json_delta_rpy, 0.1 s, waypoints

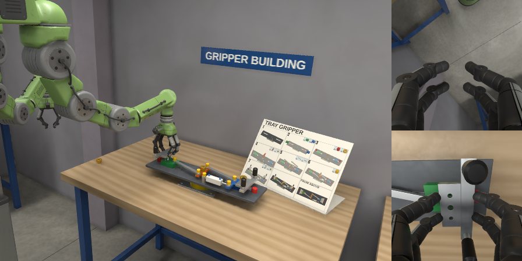R 616 -214 960, 0 0 -100, -2 100 0, 46, tips 18 -30 146, 18 31 146, -18 31 146, -18 -30 146. L 426 402 1010, 0 0 -100, -83 55 0, 23, tips 19 19 146, 18 -19 146, -18 -19 146, -18 18 146. Base. Camera -465 -1075 1534, 80 52 -32, 55 -83 4

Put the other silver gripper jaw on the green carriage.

{"right": {"position": {"x": 1.0, "y": -1.0, "z": -17.4}, "rotation": {"roll": 0.1, "pitch": -0.2, "yaw": -0.6}, "grip": 0.25, "thumb": {"thumb_x": 0.0, "thumb_y": 22.8, "thumb_z": -7.4}, "index": {"index_x": 0.0, "index_y": -33.2, "index_z": -11.7}, "middle": {"middle_x": 0.0, "middle_y": -33.2, "middle_z": -11.7}, "ring": {"ring_x": 0.0, "ring_y": 32.8, "ring_z": -12.6}}, "left": {"position": {"x": 0.1, "y": 0.1, "z": -0.1}, "grip": 0.17, "thumb": {"thumb_x": 0.0, "thumb_y": 0.1, "thumb_z": 0.0}, "index": {"index_x": 0.0, "index_y": -0.6, "index_z": -0.1}, "middle": {"middle_x": 0.0, "middle_y": -0.1, "middle_z": -0.1}, "ring": {"ring_x": 0.0, "ring_y": -0.9, "ring_z": 0.0}}, "base": {"forward": 0.1, "left": -0.5, "turn_left": 0.0}}
